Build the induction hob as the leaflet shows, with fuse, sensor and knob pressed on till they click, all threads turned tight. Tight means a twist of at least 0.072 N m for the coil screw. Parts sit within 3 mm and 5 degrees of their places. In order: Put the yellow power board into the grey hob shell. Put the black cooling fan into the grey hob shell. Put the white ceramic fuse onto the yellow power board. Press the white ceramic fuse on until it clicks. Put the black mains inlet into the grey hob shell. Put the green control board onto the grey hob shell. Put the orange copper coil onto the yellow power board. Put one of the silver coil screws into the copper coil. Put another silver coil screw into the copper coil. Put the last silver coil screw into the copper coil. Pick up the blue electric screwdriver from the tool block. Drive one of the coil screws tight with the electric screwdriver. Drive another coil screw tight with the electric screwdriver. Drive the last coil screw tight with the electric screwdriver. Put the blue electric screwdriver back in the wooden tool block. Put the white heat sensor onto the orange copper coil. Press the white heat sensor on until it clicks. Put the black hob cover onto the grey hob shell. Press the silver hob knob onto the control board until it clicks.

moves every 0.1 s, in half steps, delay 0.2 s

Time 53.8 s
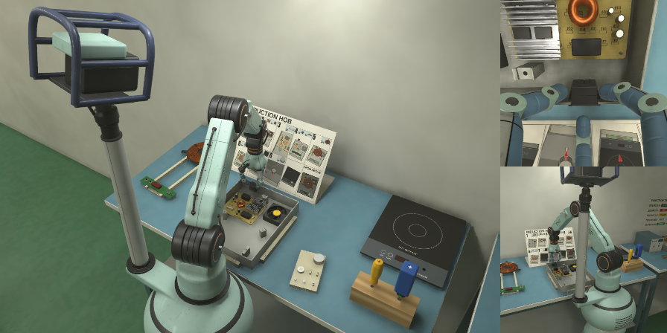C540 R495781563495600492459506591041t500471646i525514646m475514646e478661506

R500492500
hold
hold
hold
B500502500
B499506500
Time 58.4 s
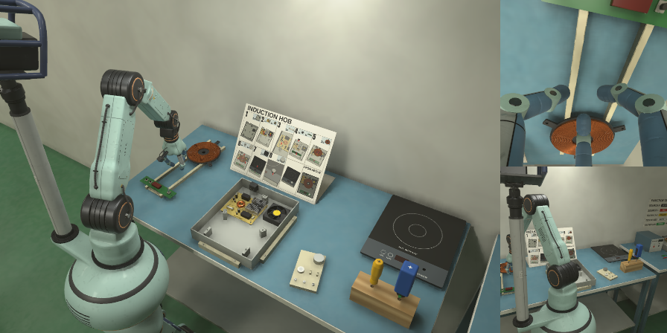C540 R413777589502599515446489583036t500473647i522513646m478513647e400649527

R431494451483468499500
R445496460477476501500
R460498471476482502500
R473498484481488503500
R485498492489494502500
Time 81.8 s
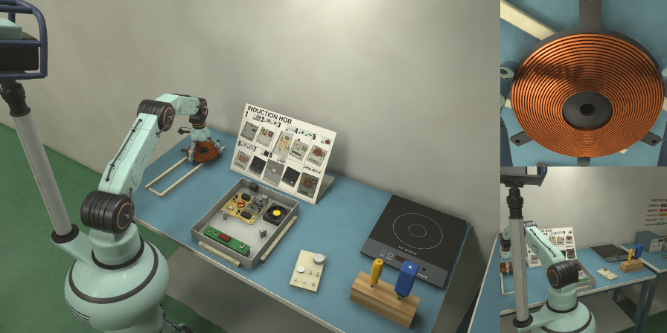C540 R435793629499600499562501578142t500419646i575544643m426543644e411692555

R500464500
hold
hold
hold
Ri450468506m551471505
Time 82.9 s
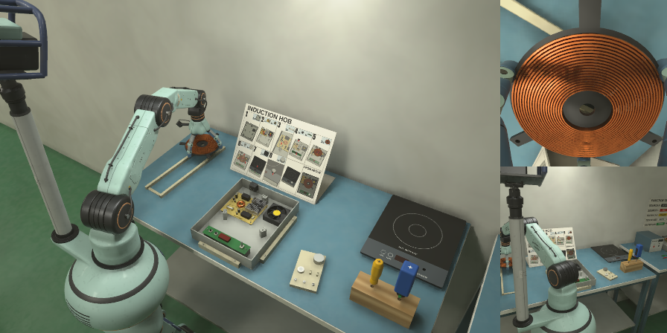C540 R436782627499600499562501578142t500419646i575544643m426543644e411681551

R522486402
R527494400500498500500
R532496399
R537496402497498500500
R543498405497498500500m549471505
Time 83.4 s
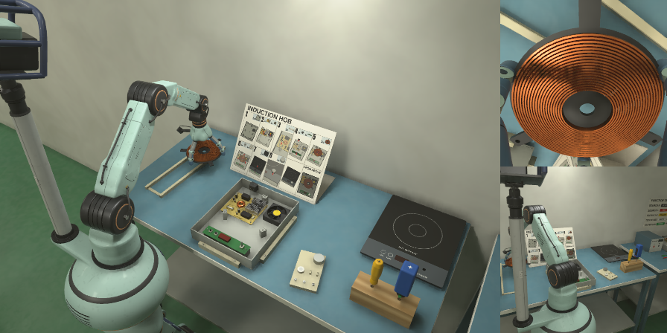C540 R441778603499600501561500579142t500419646i575544643m427543644e414662536

R547498407
R552498410498498501500
R555498413
R558498414499498498500
R559498415499498498500
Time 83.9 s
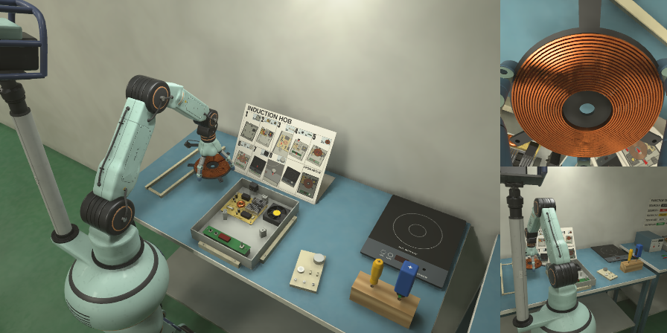C540 R452778580499600500560501580142t500419646i575543643m426543644e418655526

R562496415499498498500
R559498415
R559498415500498500500
R559498415
R560498417499498498500
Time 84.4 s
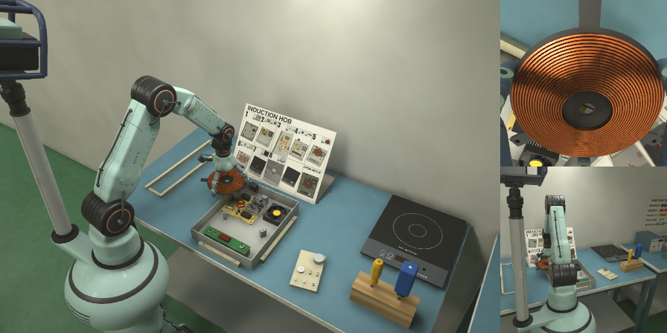C540 R468777556499600500558500581142t500419646i575543643m426543644e425650515

R556502420
R551506427
R548512433499498498500t501538505i450467506
R538522446
R528534462
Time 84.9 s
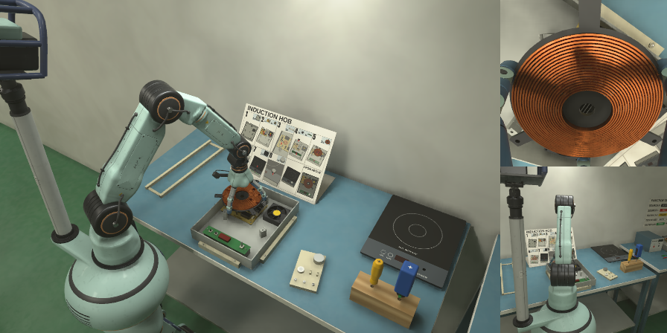C540 R482778534499600501557500582142t500419646i575543643m426543644e433650505

R516532478
hold
R499502498
Rt501539505m548472506
hold
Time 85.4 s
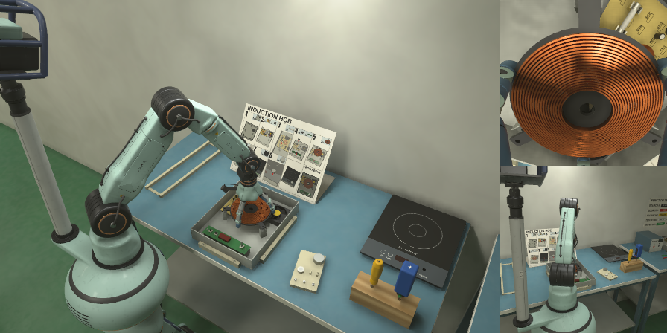C540 R489785525499600501556500583142t500419646i575543643m427543644e440654503

R500502500
R500508500
R500514500
R500514500
R500508500
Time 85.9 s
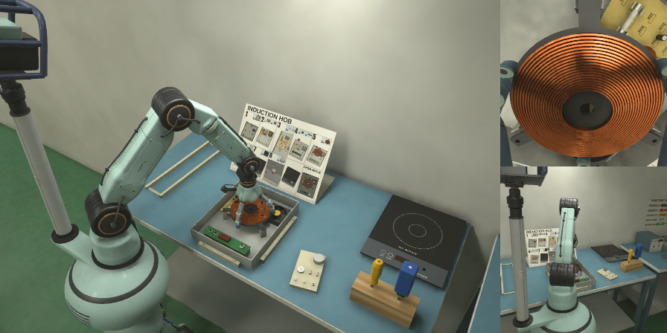C540 R489786525500600500556500583142t500419646i575543643m427543644e440654503

hold
hold
R500502500500500503500t501519505i474484508m524486507
Rt500499500i500500501m500500501
R500502500500500500500t500498500i502501499m498501500
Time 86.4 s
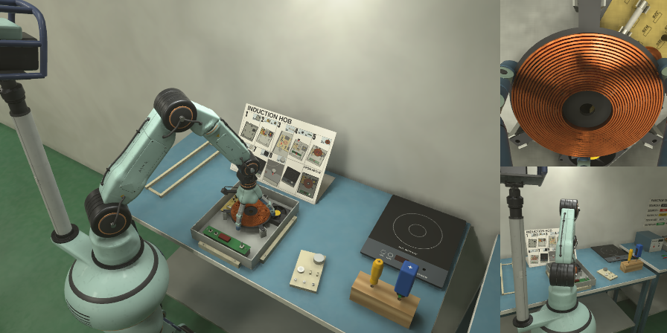C540 R489788525499600500556500583142t500418646i576543643m426543644e441656504

Rt500497499i503502497m497502499
Rt500489494i509505493m492505494
Rt500487491i513508490m491505493
Rt500492494i508505494m493504494
Ri499500500m499500499
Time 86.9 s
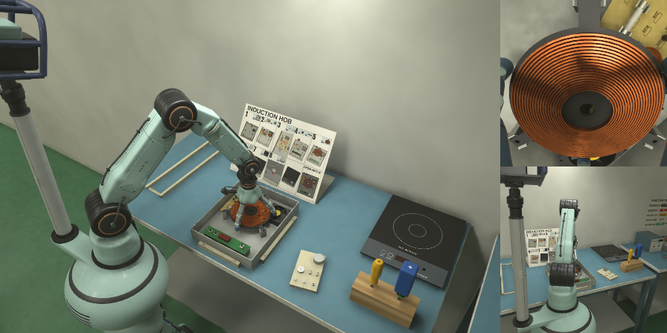C540 R489789525499600500556500583142t500406640i585549636m418548639e441656504

Rt500501501i494497504
Ri494497504
Ri497498503m502499501
hold
R500492500
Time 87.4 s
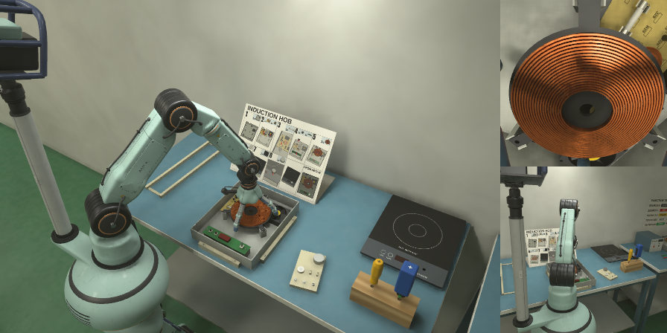C540 R489789525499600500556500583142t500405638i583548638m417548638e442656504

R500480500
R500462500
R500442500
R499448498
R500474500
hold
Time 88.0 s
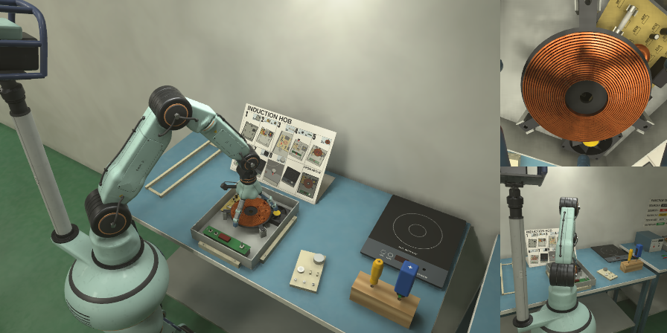C540 R489779525499600500556500583142t500405639i582548639m418547638e436650501

hold
R500500500
R497482500
R499452498502500496500
R500430500
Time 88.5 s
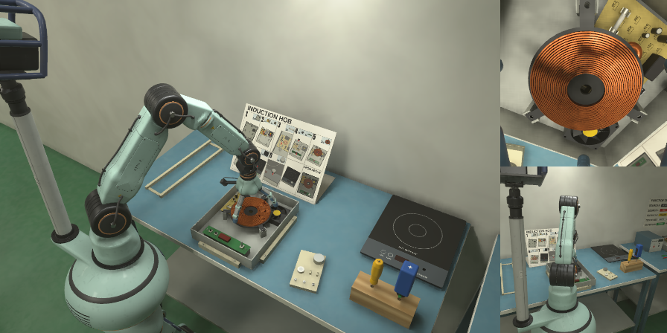C540 R489777525499600500556500583142t500405639i582548639m418547638e436650501

R500422500502500499500
R500424500
R500424500498500504500
R501442502497500505500
R501472502
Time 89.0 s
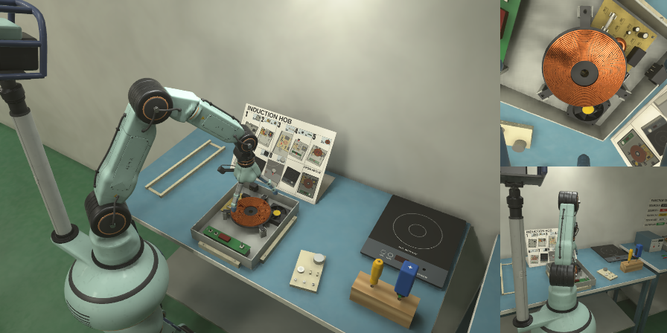C540 R489758525501600502556498583142t500405639i582547639m418547638e425641495

hold
hold
hold
B500499500
B500497500
B499495500
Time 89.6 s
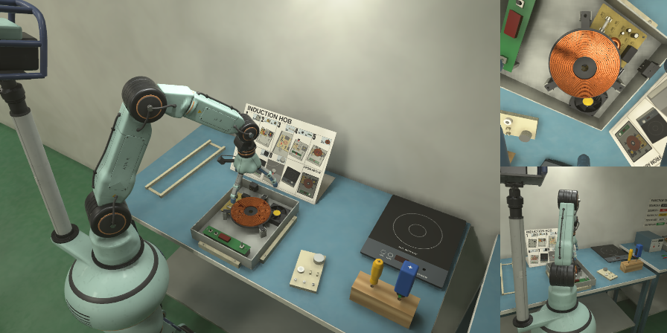C540 R489752525499600500556500583142t500405639i582547639m418547638e424641495

B499492500
B498489500
B498486500
B498484500
B498481500
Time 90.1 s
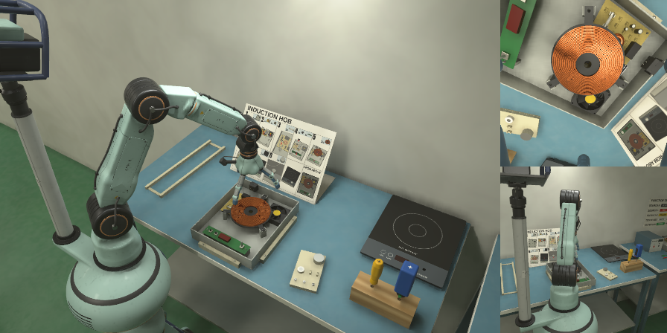C540 R492752523499600500556500583142t500405639i582547639m418547638e428641491

B497479501
B496477501
B496475500
B496472500
B496470500
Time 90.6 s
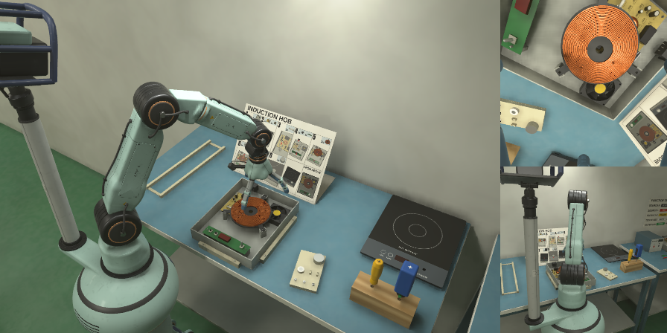C540 R499752516499600500556500583142t500405639i582547639m418547638e434641486

B496468501
B496467501
B495466500
B495465500
B495463500
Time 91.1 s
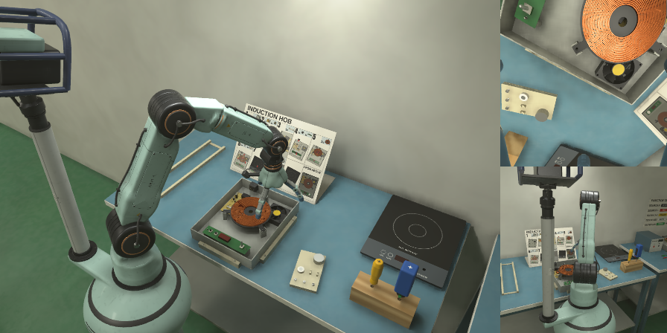C540 R513752504499600500556500583142t500405639i582547639m418547638e450641472

B494462501
B494461501
B494461501
B495460500
B495460500
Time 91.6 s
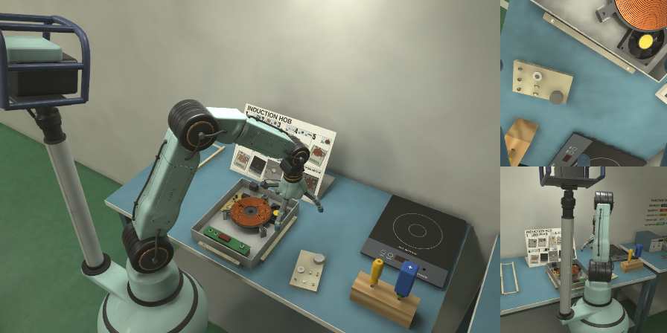C540 R526752491499600500556500583142t500405639i582547639m418547638e462641461

B494460500
B494460501
B494461501
B495462500
B495462500
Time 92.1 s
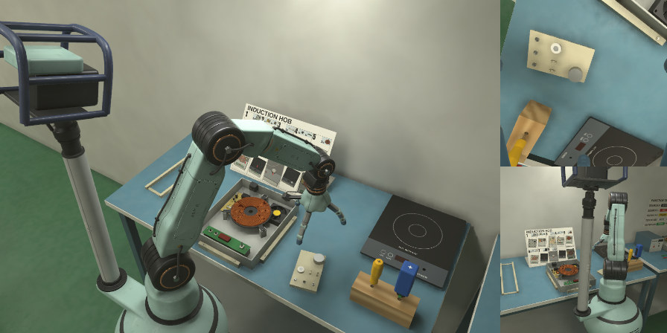C540 R544752475499600500556500583142t500405639i582547639m418547638e481641443

B495462501
B495464501
B495466500
B495467500
B495468500
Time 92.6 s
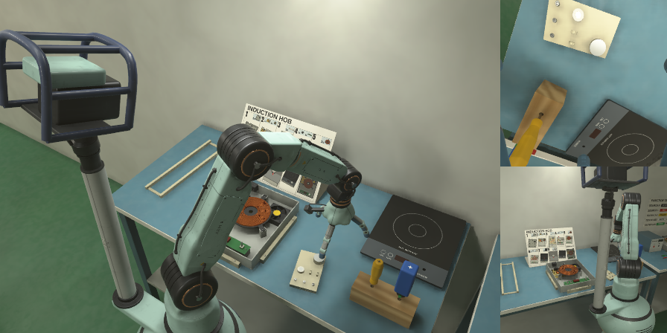C540 R558753463499600500555500583142t500405639i582547639m418547638e493641432

B496470501
B496472501
B497475500
B497477500
B497479500
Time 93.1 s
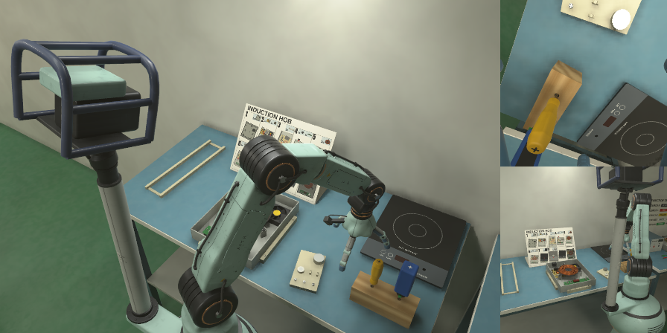C540 R572752451499600500555500583142t500405639i582547639m418547638e508641419

B497481500
B498484500
B498486500
R498500501 B498489500
B499492500
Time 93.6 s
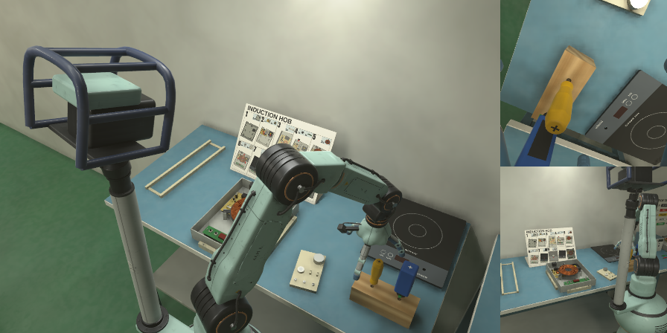C540 R579752444499600500555500583142t500405639i582547639m418547638e515641413

B499495501
hold
hold
R498482501
R500464500
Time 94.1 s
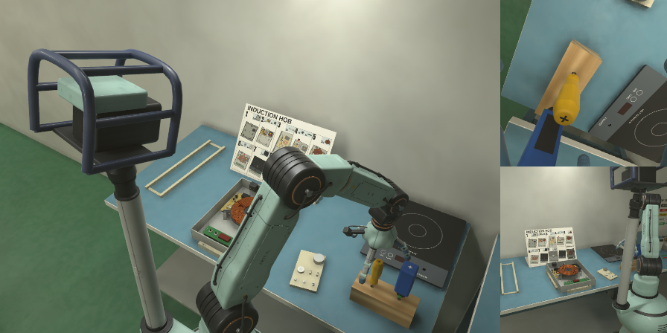C540 R582753442499600500555500583142t500405639i582547639m418547638e517641411

R502454499
R500460500
R500476500
R500492500
hold
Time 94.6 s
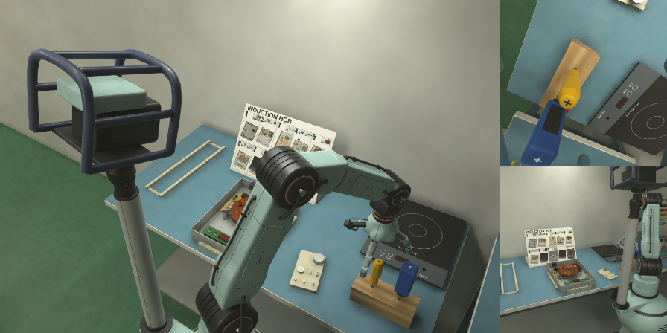C540 R581744442499600501555500583142t500405639i582547639m418547638e514638409

hold
Rt500501501i499500501m500500501
Rt500504503i497498503m503498503
Rt500508505i493496505m507496505
Rt500511506i490494506m510494507
Rt500509505i491495505m508495506
hold
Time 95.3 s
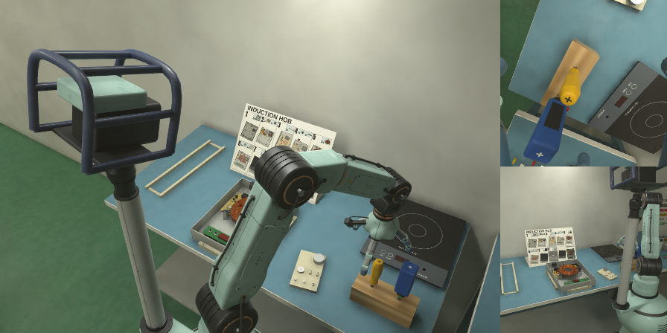C540 R581743442499600500555500583142t500411643i578545642m422545642e513638409

hold
hold
hold
R497502503502500496500t500512500i489493501m511494500
R491508508505500493500
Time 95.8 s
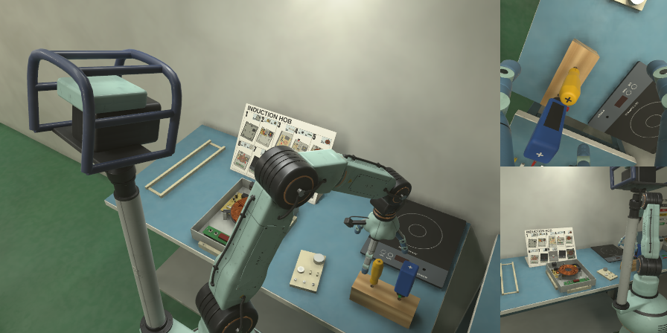C540 R581743442499600500555500583142t500418647i571541646m428541647e513638409

R479518513507500486500t500510500i490494500m509495499
R469528519511498480500t500506499i491495499m508495499
R448542526516498478500t500506500i491495500m510495500
R433556526516498478500t500506500i490495500m510494500
R425564520512498487500t500506500i490494500m510494500
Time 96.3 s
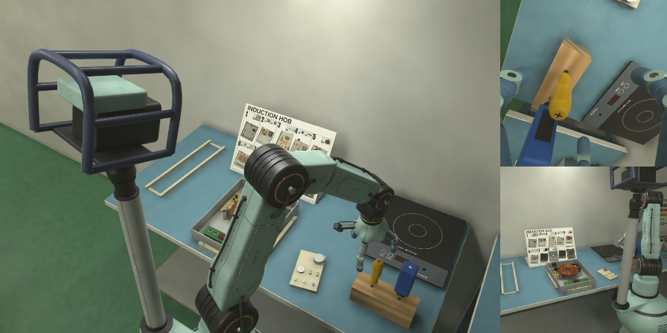C540 R575750447513599508554486583112t500434647i554531647m445532647e506635407

R421566513506496498500t500507500i490494500m510494500
R422566504500496506500t500508500i490494500m510494500
R423566500494498511500t500509500i490494495m510494496
R428566496492498515500t500509500i490494491m510494492
R437564494489498518500t500509500i489494487m512493487
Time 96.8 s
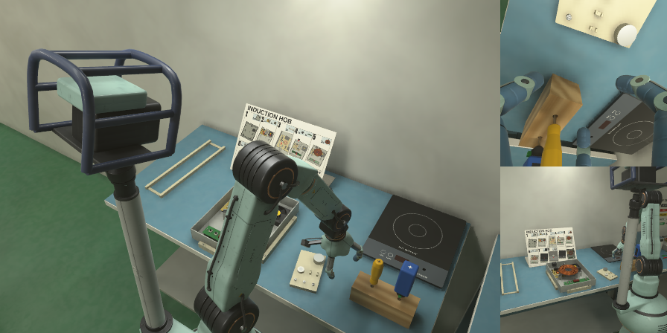C540 R554767450515598511551482584080t500446647i538522646m461523646e504635411

R448562495486498517500t500511496i490494491m511494490
R458560497487498516500t500512492i490495495m510495494
R472558498492498512500t500512488i491495498m509495498
R485552497494500508500t500512490i494497499m505497499
R494532500t500509494i495497500m504497500
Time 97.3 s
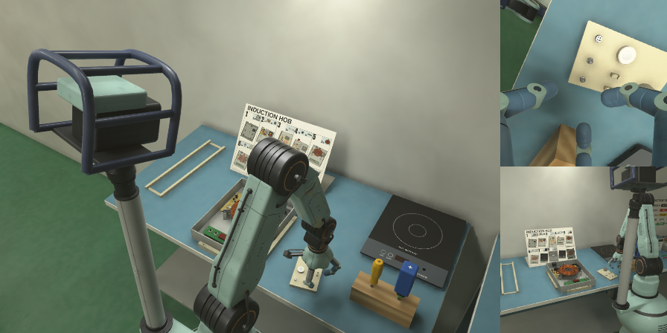C540 R541782448502600502551498586046t500462641i524514633m476514633e510641420

Rt500507498i496498500m504497500
Rt500505499
Rt500505500
Rt500505500m501500500
Rt500504499i497498498m503499498
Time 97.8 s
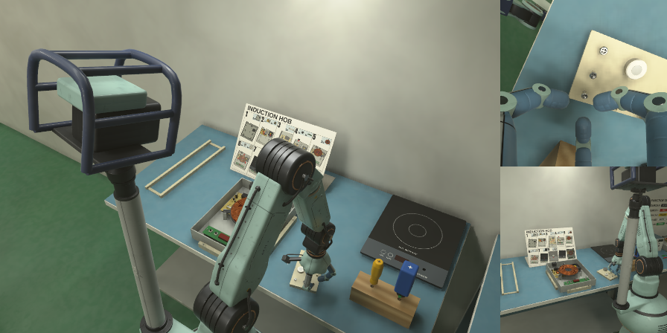C540 R540788448499600500552500586026t500476633i517510633m483509633e514645425

Rt500506497i492495495m508496495
Rt500502499i498498499m502499499
Rt500501501i503502502m497501502
Rt500499502i505503503
hold
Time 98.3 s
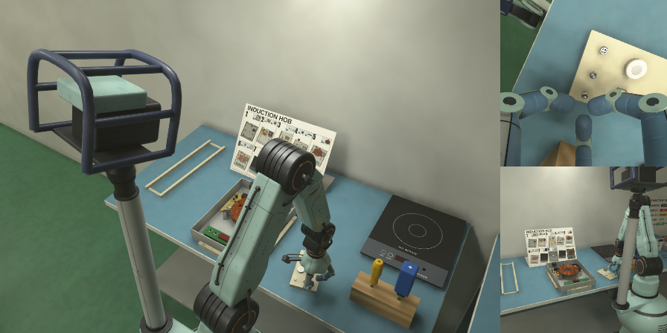C540 R540788448499600500552500586017t500481631i513508631m486508631e514645425

hold
hold
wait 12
R498518501500498500500
R500536503
R501538502
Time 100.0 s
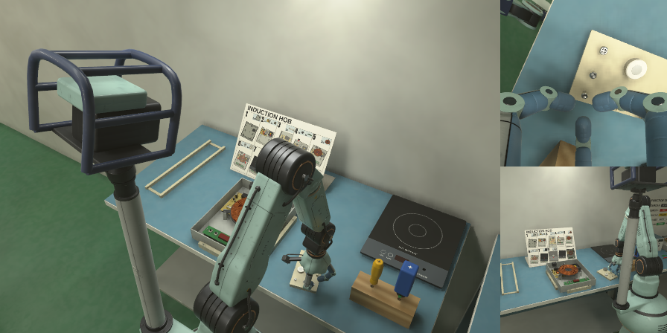C540 R540788448500600500551500586022t500481633i516510633m484509632e514645425

R501528502
R500516500
hold
hold
Rt500505500i496498500m504498500
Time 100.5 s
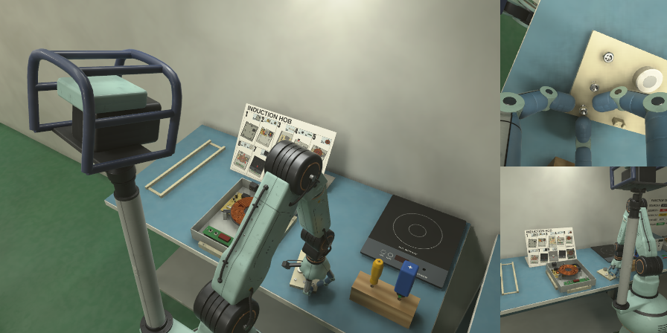C540 R540796448499600500551500586022t500481632i516510632m484509632e519650430

hold
Rt500505500i496498500m504498500
Rt500504500i496497500m504498500
Rt500504500i496497500m504498500
Rt500504500i496498500m504498500
Rt500504500i496498500m504498500
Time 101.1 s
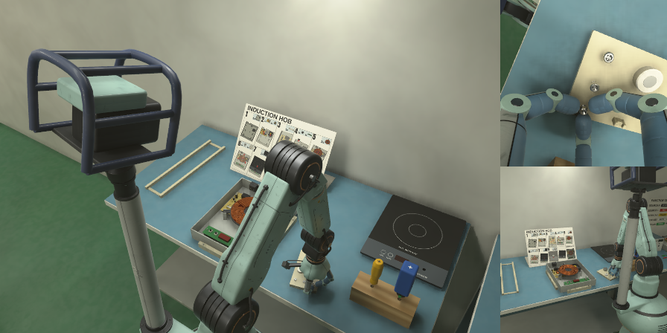C540 R540796448499600500551500586009t500488632i511506632m489506632e519650430

Rt500500499i498499498m502499498
hold
R500496500
R500488500i499499499m501499499
R497480500
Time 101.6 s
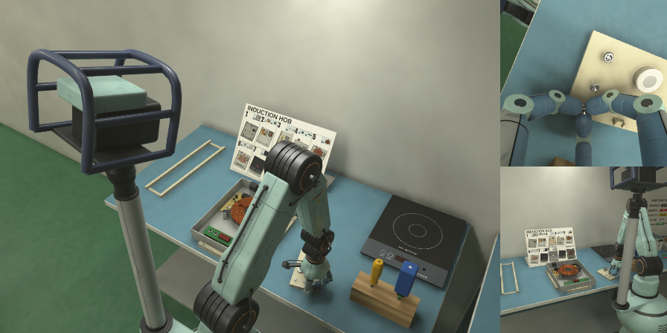C540 R540796448499600500551501586006t500489632i510505632m490505632e519650430

R496476501
R488470508
R481466511
R487476509
R495492504
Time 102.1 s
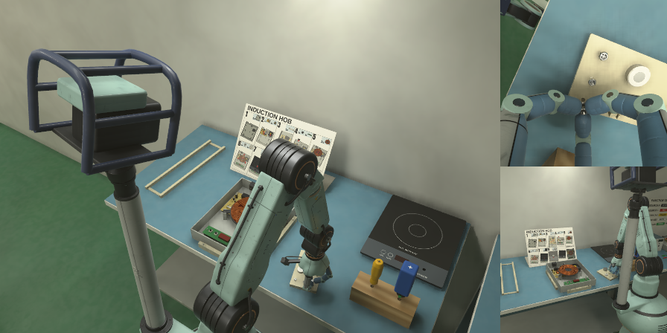C540 R538789450500600500551500586006t500489632i510505632m490505632e513645426

hold
hold
R500488500
R497478505
R491468526
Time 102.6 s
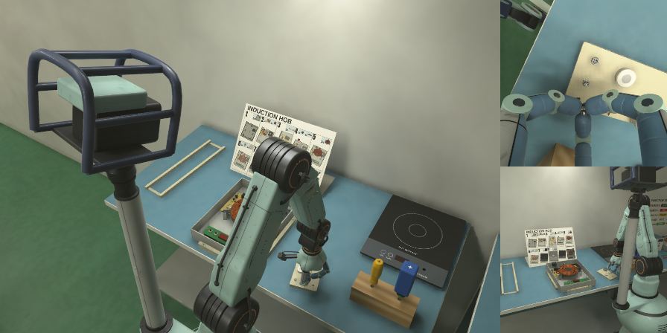C540 R537787450499600500551500586006t500489632i510505632m490505632e512644426

R482464550
R475470575498502501500
R468482591
R464492599500502500500
R465496601
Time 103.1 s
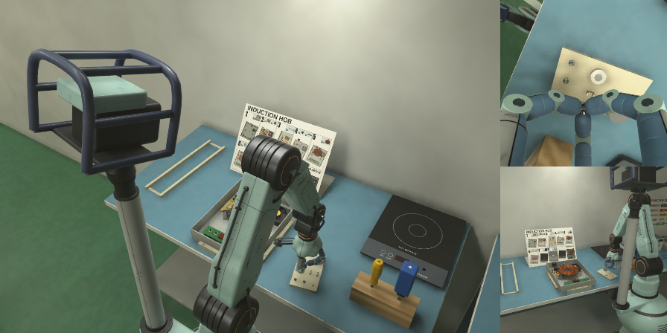C540 R533779463499600499551501586006t500489632i510505632m490505632e505642428

R464500599501502502500
R464500599
R465500601501502502500
R465500601
R464502599503502500500
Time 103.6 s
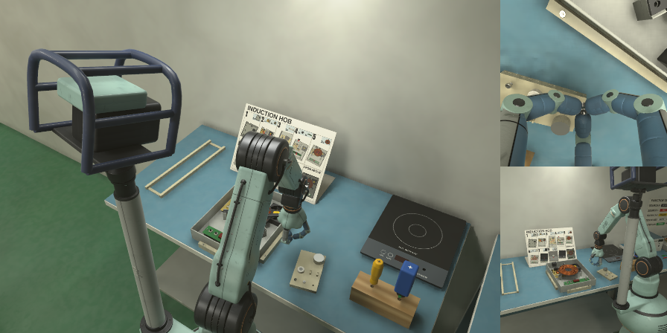C540 R524778490499600498553502585006t500489632i510505632m490505632e501649441

R464502599503502500500
R464500599501502502500
R466500598501502502500
R466502598
R466502595502502499500
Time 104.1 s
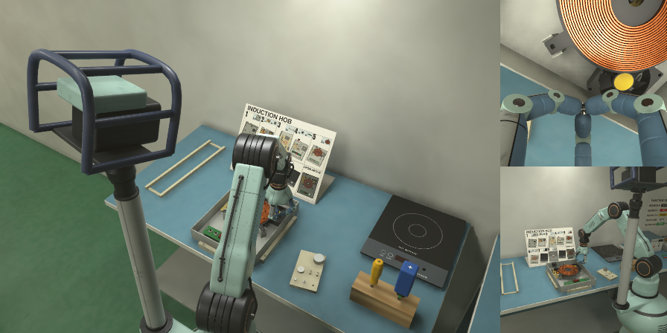C540 R514778518499600498555502584006t500489632i510505632m490505632e497661455

R468504588
R471508580501502502500
R478516566501502502500
R482524553
R491518529
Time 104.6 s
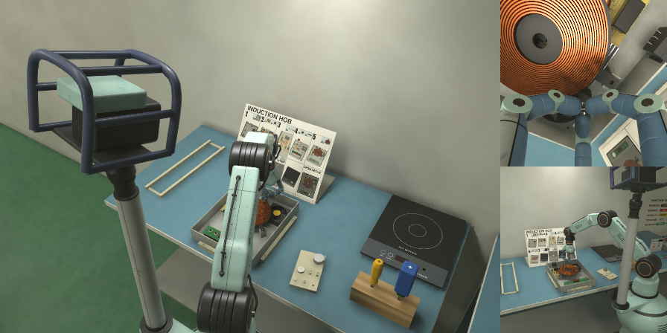C540 R507780540499600498556502583006t500489632i510505632m490505632e493675466

R498506510
hold
hold
R500510500502500499500
R500520500
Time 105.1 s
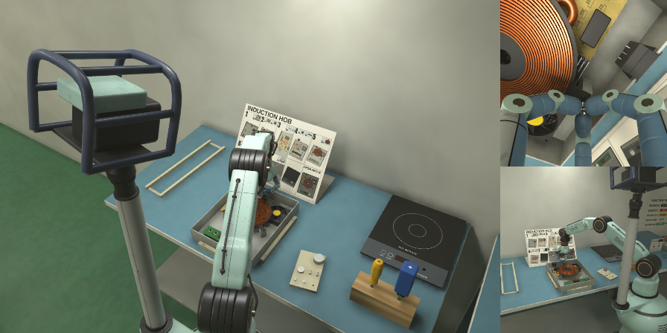C540 R505783547499600499556502583006t500489632i510505632m490505632e492683470

R499520498
R500512500
hold
hold
hold
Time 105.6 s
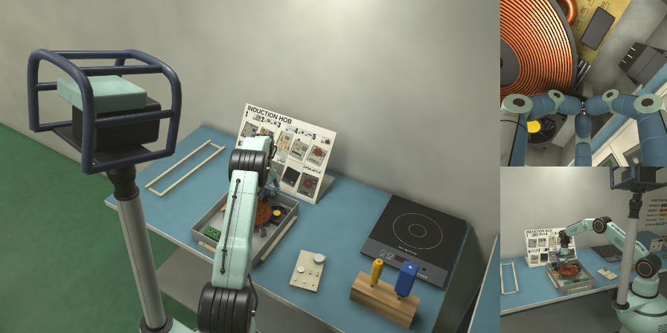C540 R505787547499600499556501583006t500489632i510505632m490505632e492684471

R500504500
R500506500
hold
hold
hold
Ri500499500
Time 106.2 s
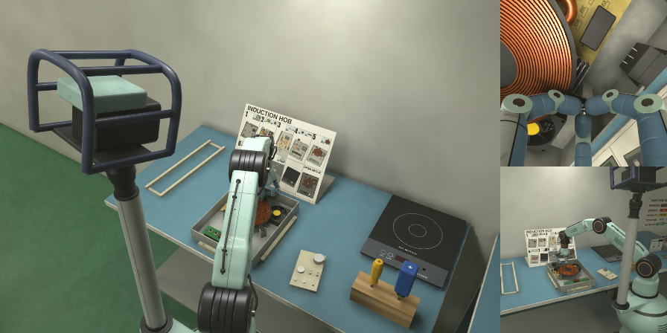C540 R505787547499600499556501583006t500489632i510505632m490505632e492684471

Ri499500500m501500500
Rt500498500i502501500m498501500
Rt500495500i504502500m496502500
Rt500493500i506504500m494504500
Rt500493500
Rt500494501
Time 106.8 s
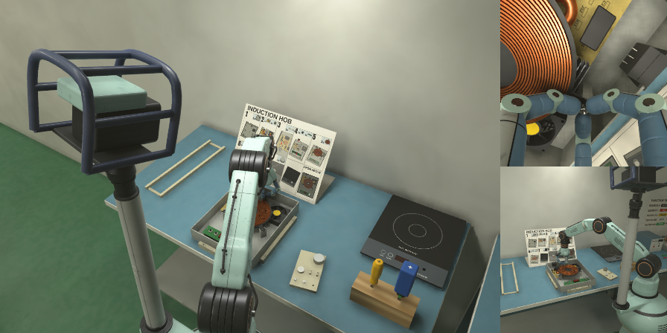C540 R505787547499600499556501583012t500486632i512506632m488506632e492684471

Rt500495502
R500496500t500496502
R500488500
R500474500t500498502
R500460500t500502500
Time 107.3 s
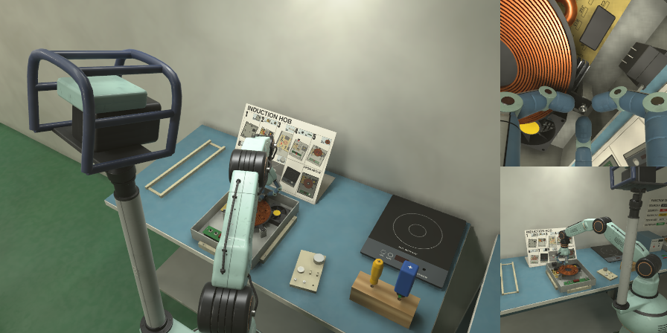C540 R505787547499600499556501583023t500479632i516509632m484509632e492684471

R500466500
R500484500t500503499
hold
R500500500500502500500
hold
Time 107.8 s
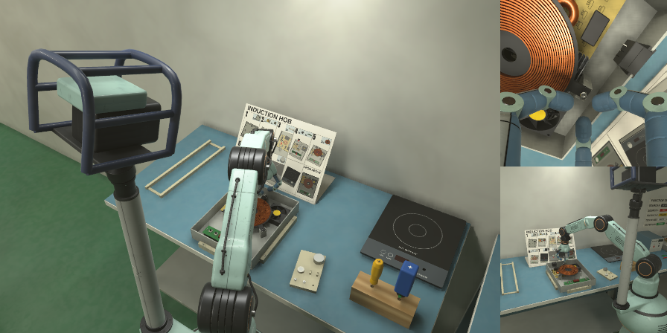C540 R505780547499600499556501583022t500480633i516509632m484509632e492681470

hold
R502500493503498500500
R506500479509498498500
R513500457516498497500
R519498436521496497500
